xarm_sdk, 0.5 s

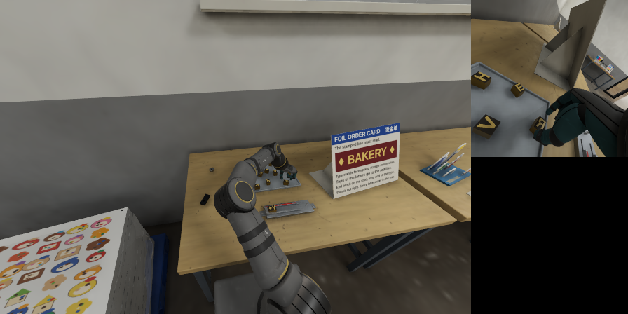R 513 -204 49, 12 -3 -99, -28 -96 -1, 20, tips 12 17 105, 13 62 106, 5 36 62. Base. Camera 24 144 625, 76 -14 -63, -18 -98 0
arm.set_servo_cartesian([512.7, -204.4, 49.3, -179.6, -7.1, -16.4])
arm.set_gripper_position(208)
arm.move_thumb(12.5, 16.9, 104.8)
arm.move_index(12.6, 62.2, 105.8)
arm.move_middle(5.5, 36.2, 61.8)
base.move(0.0, 0.0, 0.0)

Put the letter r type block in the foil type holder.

arm.set_servo_cartesian([511.2, -206.2, 32.4, -179.7, -7.1, -16.9])
arm.set_gripper_position(210)
arm.move_thumb(12.5, 17.0, 104.8)
arm.move_index(12.6, 62.7, 105.8)
arm.move_middle(5.5, 36.0, 61.4)
